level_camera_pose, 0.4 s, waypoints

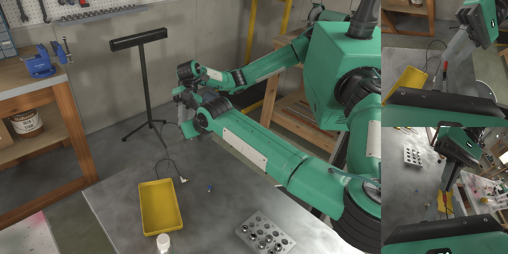R -19 538 717, -5 52 -85, -65 -67 -37, 34. L -7 540 668, -32 77 56, 86 -1 50, 9. Camera 750, 0 61 79, 100 1 0
R495635429495552415435433463034 L498635417468577556586499550009

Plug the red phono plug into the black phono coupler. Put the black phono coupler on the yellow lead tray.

R489630448495552414435433463034 L493636408459577549577500564000
